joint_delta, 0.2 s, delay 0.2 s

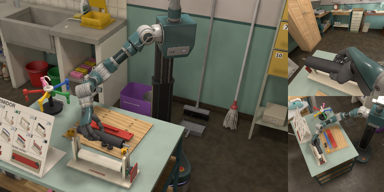R joints 8 53 18 83 66 -59 30, 565 -508 199, 38 50 -78, 80 -60 0, 38, tips 15 20 124, 21 72 126, 4 74 125, -13 72 121, -27 72 109. Torso joints 816. Base. Camera 1717 -585 1171, -81 20 -55, 23 97 2

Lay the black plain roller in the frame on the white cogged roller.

R580497444430502510462485t502539486i499478494m501488496r501495499l500499500 B500500500
